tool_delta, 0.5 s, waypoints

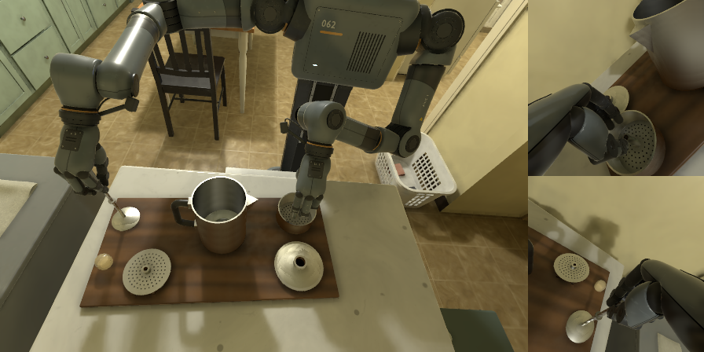R -318 478 330, 0 100 1, -15 1 -99, 0, tips 16 40 123, 24 54 125, 6 54 124, -13 40 62. L 133 554 354, -1 100 0, 14 0 99, 24, tips 17 -27 123, 25 -67 125, 6 -67 125, -13 -40 67. Base. Camera 648, 6 79 62, 100 -8 0

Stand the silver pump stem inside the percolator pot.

R505501445501501500500t501504499i499495498m500499499r500501498 L500500500500500500501t500500500i500500500m500500500r500500500 B500500500
